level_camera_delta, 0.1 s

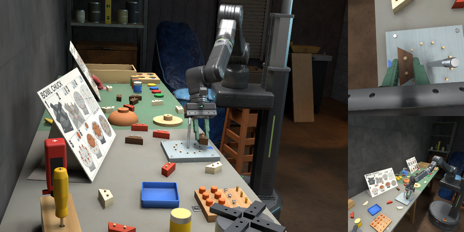R 125 465 1336, 11 86 -49, -98 1 -20, 25. Base. Camera 527, 1 28 96, 100 -5 0

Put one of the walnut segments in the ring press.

R498513501500500500475
